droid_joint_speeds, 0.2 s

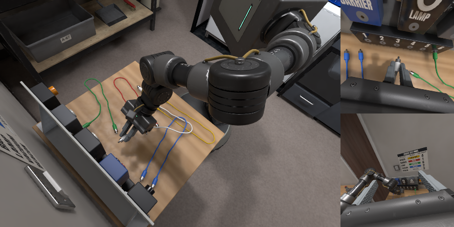R joints 115 40 -52 142 -61 -20 -23, 410 -43 545, 57 82 -7, 81 -58 -8, 110. L joints 107 33 -129 110 -67 -32 15, 600 346 83, 53 30 -79, 49 -87 0, 14. Torso joints 699. Base. Camera 592 605 699, -23 -45 -86, -96 23 14

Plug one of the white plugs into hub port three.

[0.03, -0.01, 0.00, 0.01, -0.01, 0.00, 0.03, 0.00, -0.35, 0.05, 0.16, -0.48, 0.09, -0.15, -0.27, 1.00, 0.000, 0.000, 0.000, 0.00]
